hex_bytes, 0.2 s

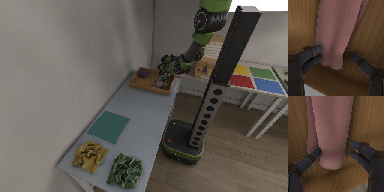R 225 921 1389, -29 95 11, -89 -31 34, 59, tips 0 -41 145, 12 36 146, -12 36 147. L 159 921 1216, -34 93 13, 87 37 -33, 59, tips 0 40 145, 12 -36 147, -12 -36 147. Base. Camera 1760, 0 66 75, 100 0 0

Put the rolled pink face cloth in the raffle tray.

7FD7D67F285A7FD8027DC80080680D8008008008008008008018257F17A18037FE7FD800800800800800800800800800800800800
